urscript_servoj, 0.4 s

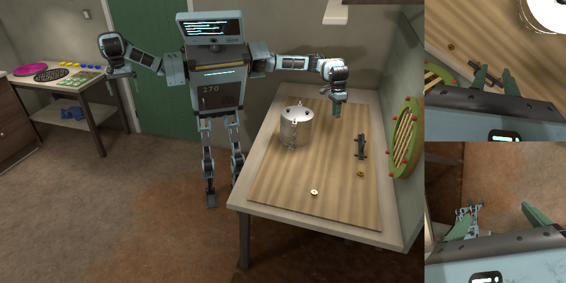R joints 24 122 18 94 124 -102 13, 378 -485 428, 0 0 -100, 0 -100 0, 110. L joints 85 80 -50 94 -97 90 95, 481 545 205, 22 1 -98, -97 12 -21, 34. Torso joints 433. Base. Camera 1635 -206 973, -81 7 -58, 14 99 -7
servoj([0.4142, 2.1360, 0.3058, 1.6440, 2.1728, -1.7860, 0.2301]) # right
rq_move(0) # right
servoj([1.4919, 1.3955, -0.8799, 1.6390, -1.6941, 1.5697, 1.6496]) # left
rq_move(176) # left
set_torso([0.433])
set_base([0.000, 0.000, 0.0000])

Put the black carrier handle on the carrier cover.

servoj([1.4468, 1.2719, -0.9045, 1.3887, -1.9572, 1.4724, 2.2179]) # left
